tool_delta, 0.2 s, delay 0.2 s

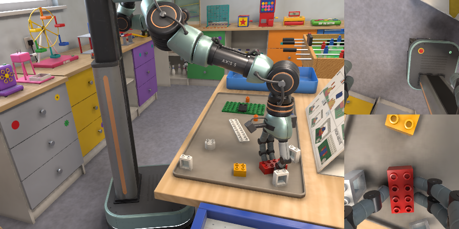R 242 435 607, -1 100 0, -17 0 99, 30, tips 0 -24 145, 12 23 147, -12 23 146. L 48 359 1481, 0 100 0, 4 0 -100, 126, tips 0 75 145, 12 -74 147, -12 -74 147. Base. Camera 1222, -3 42 91, 100 6 0

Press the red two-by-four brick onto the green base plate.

R500499500500500500481t500523491i500482493m500483494 L500500500 B500500500
